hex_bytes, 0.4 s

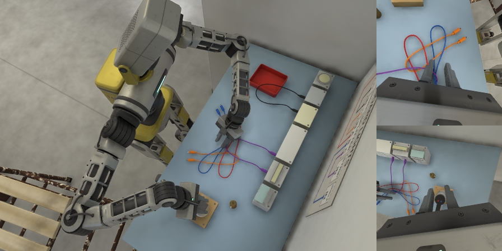R -89 1005 137, 45 89 -5, -12 0 -99, 27. L -27 1198 435, -43 84 -34, -62 0 78, 27. Base. Camera 1274, -13 91 40, 99 14 0

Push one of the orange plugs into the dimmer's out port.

800800800800800800C18A128909625FB82EB0AC17800800800
